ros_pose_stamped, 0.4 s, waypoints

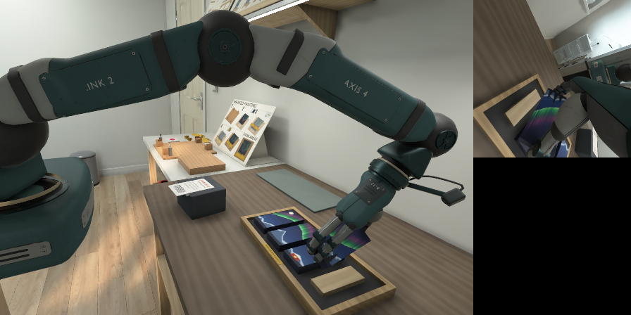R 569 -202 93, 5 35 -94, -99 -8 -8, 96, tips 15 -21 118, 21 112 121, 4 111 123. Base. Camera 206 -468 381, 44 85 -30, 89 -45 3
pose: {position: {x: 0.5686, y: -0.2022, z: 0.0932}, orientation: {x: -0.727, y: 0.663, z: 0.100, w: 0.147}}
gripper: {position: 0.0960}
thumb: {thumb_x: 0.0146, thumb_y: -0.0209, thumb_z: 0.1183}
index: {index_x: 0.0213, index_y: 0.1120, index_z: 0.1215}
middle: {middle_x: 0.0044, middle_y: 0.1114, middle_z: 0.1225}
base: {forward: 0.0000, left: 0.0000, turn_left: 0.000}

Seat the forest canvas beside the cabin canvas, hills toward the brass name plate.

pose: {position: {x: 0.5552, y: -0.2246, z: 0.0635}, orientation: {x: -0.677, y: 0.720, z: 0.114, w: 0.101}}
thumb: {thumb_x: 0.0156, thumb_y: -0.0179, thumb_z: 0.1193}
index: {index_x: 0.0203, index_y: 0.1060, index_z: 0.1235}
middle: {middle_x: 0.0041, middle_y: 0.1093, middle_z: 0.1231}
base: {forward: -0.0002, left: 0.0000, turn_left: 0.000}
